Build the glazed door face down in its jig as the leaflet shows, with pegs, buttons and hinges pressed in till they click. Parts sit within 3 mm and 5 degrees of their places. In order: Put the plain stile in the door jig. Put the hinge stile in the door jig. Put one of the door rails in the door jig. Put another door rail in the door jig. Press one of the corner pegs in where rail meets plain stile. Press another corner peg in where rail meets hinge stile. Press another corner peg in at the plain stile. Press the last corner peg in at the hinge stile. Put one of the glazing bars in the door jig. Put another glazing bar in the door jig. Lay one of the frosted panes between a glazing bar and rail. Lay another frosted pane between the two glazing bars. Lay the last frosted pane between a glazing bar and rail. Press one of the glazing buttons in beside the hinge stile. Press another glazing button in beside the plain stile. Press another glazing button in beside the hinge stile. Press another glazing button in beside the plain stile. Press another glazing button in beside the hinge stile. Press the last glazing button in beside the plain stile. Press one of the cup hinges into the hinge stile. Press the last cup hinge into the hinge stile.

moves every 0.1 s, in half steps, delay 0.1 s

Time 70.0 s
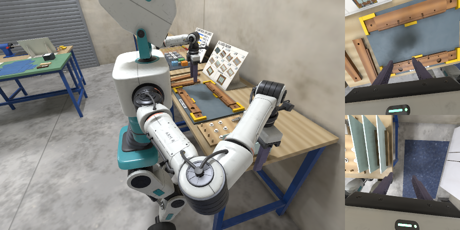C535 R560625352500600500517500402068e510574298 L527625531500600500517500402068e461570564

hold
hold
hold
L497504515
L494508535500498500500
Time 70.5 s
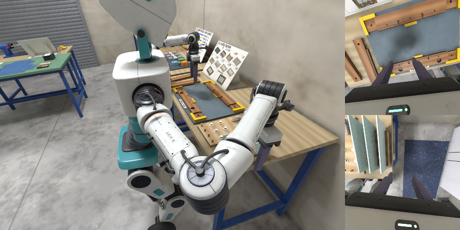C535 R560625352500600500518500402068e510574298 L527625531500600500518500402068e461570564

L489514563500494500500
L486518587500494500500
L484522604500494500500
L482524613500492500500
L481526615502492499500
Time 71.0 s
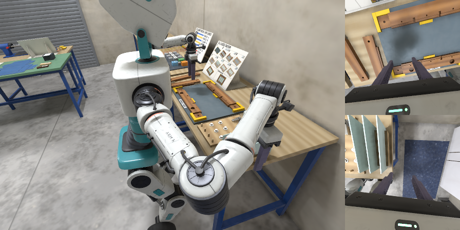C535 R560625352500600500518500402068e510574298 L524629550500600500522500402068e451573564

L482526617502492499500
L482526617503492501500
L482526617503492501500
L482526617502492499500
L482524617502492499500
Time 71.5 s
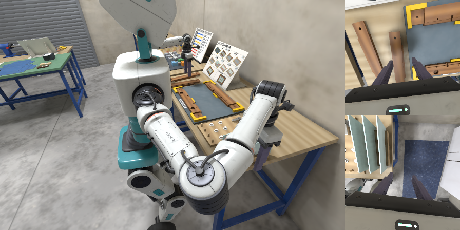C535 R560625352500600500518500402068e510574298 L519637585500600499530499405068e447574564

L483524614503492501500
L486526608503494501500
L489532588502494499500e546498500
L493540566e539500501
L497540536e525506500
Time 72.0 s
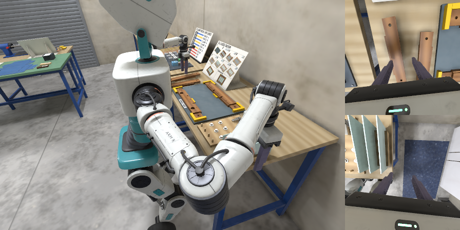C535 R560625352500600500518500402068e510573298 L514644611500600498536499407068e456574564

L500536513e509508500
L504520503
L503506501
hold
L500500500500498500500
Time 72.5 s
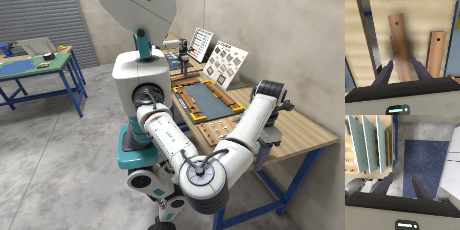C535 R560625352500600500518500402068e510573298 L514651616500600500536500407068e460575564

hold
hold
L501514502
L502528504
L502536504
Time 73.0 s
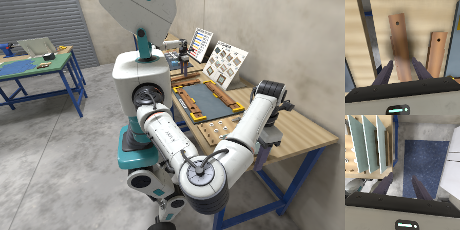C535 R560625352500600500518500402068e510573298 L514652616500600500537500407068e461576564

L501534502
L500520500
hold
hold
L500500500502498499460
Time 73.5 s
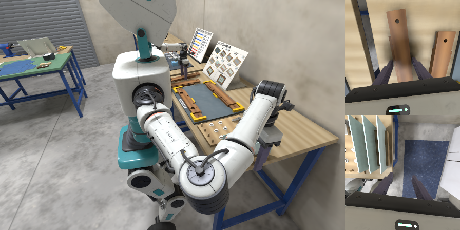C535 R560625352500600500518500402068e510573298 L514658617500600499537500407068e463578564

L500500500500498500460
L498500501500500500460
L500500500
L500500500500500500460
L500500500500500500490
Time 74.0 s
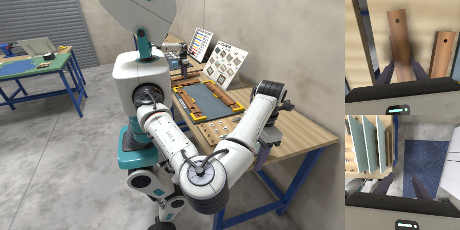C535 R560625352500600500518500402068e510573298 L514658617500600500537500407058e462577564

L500496500500500500490
L500480500500500500490
L501460497
L505446488
L510442472
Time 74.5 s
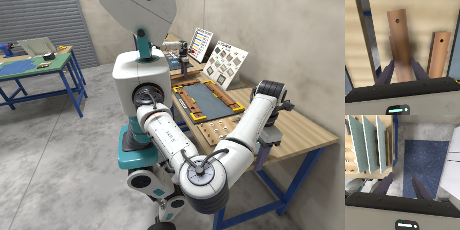C535 R560625352500600500518500402068e510573298 L514653616500600500537500407058e461576564

L518458440501502502500
L526480410
L533492389
L536494378498502501500
L538494374500504500500
